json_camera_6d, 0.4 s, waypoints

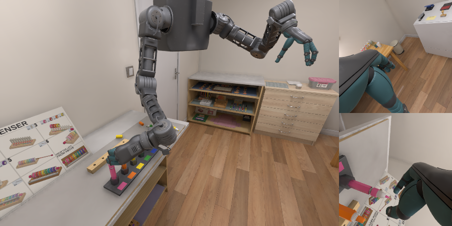R -213 162 585, -78 18 60, -50 41 -76, 21, tips 15 22 125, 15 71 125, 7 44 70, -10 40 63. L 540 -227 670, 1 90 43, -56 -35 75, 96, tips 15 12 123, 21 -106 124, 4 -106 125, -13 -107 122. Base. Camera 570, -1 -90 -43
{"right": {"position": [-0.213, 0.162, 0.585], "rotation": [0.388, 0.893, 0.227, -0.497, 0.411, -0.765], "gripper": 0.021, "thumb": [0.015, 0.022, 0.125], "index": [0.015, 0.071, 0.125], "middle": [0.007, 0.044, 0.070], "ring": [-0.010, 0.040, 0.063]}, "left": {"position": [0.540, -0.227, 0.670], "rotation": [-0.828, 0.252, -0.502, -0.561, -0.352, 0.749], "gripper": 0.096, "thumb": [0.015, 0.012, 0.123], "index": [0.021, -0.106, 0.124], "middle": [0.004, -0.106, 0.125], "ring": [-0.013, -0.107, 0.122]}, "base": [0.000, 0.000, 0.000]}

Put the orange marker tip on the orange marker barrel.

{"right": {"position": [-0.229, 0.102, 0.601], "rotation": [0.693, 0.707, -0.143, -0.550, 0.391, -0.738], "gripper": 0.021, "thumb": [0.015, 0.022, 0.125], "index": [0.015, 0.071, 0.125], "middle": [0.006, 0.044, 0.074], "ring": [-0.010, 0.040, 0.065]}, "left": {"position": [0.540, -0.227, 0.670], "rotation": [-0.827, 0.252, -0.502, -0.562, -0.351, 0.749], "gripper": 0.096, "thumb": [0.015, 0.012, 0.123], "index": [0.021, -0.106, 0.124], "middle": [0.004, -0.106, 0.125], "ring": [-0.013, -0.107, 0.122]}, "base": [0.000, 0.000, 0.000]}
